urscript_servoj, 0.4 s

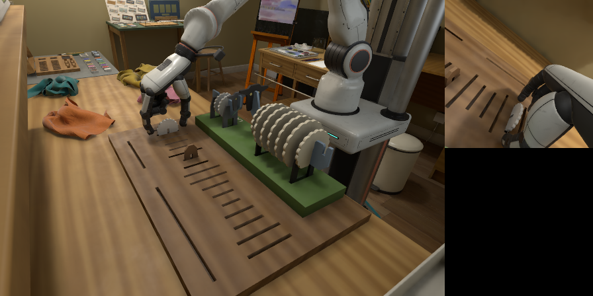R joints 14 18 109 23 21 -45, 675 -100 50, 0 0 -100, 100 1 0, 51, tips 21 17 176, 22 116 178, 9 62 105, -14 57 94, -30 56 85. Torso joints 417. Camera 912 583 405, -45 -72 -52, -86 52 3
servoj([0.2487, 0.3176, 1.9091, 0.4027, 0.3738, -0.7788])
rq_move(159)
set_thumb([0.021, 0.017, 0.176])
set_index([0.022, 0.116, 0.178])
set_middle([0.009, 0.062, 0.105])
set_ring([-0.014, 0.057, 0.094])
set_little([-0.030, 0.056, 0.085])
set_torso([0.417])

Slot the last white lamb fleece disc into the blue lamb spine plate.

servoj([0.2480, 0.3155, 1.9172, 0.4200, 0.3610, -0.7898])
rq_move(168)
set_thumb([0.021, 0.023, 0.176])
set_index([0.021, 0.111, 0.178])
set_middle([0.009, 0.062, 0.106])
